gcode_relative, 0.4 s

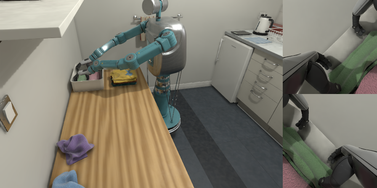R 735 -93 51, 32 3 -95, 94 9 32, 59, tips 15 10 124, 21 84 125, 4 83 125. L 741 95 52, 32 -4 -95, -94 12 -32, 59, tips 15 -10 124, 21 -84 125, 4 -83 125. Base. Camera 555 1406 772, -19 -80 -56, -97 23 0

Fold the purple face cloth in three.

T1 G91 G1 X-3.2 Y0.3 Z2.3 A-0.2 B-0.5 C-0.1 S58.1
T2 G91 G1 X-4.3 Y-0.2 Z1.6 A-0.1 B-0.5 C0.0 S57.5
T2 M100 (middle) 0.0 0.9 0.0
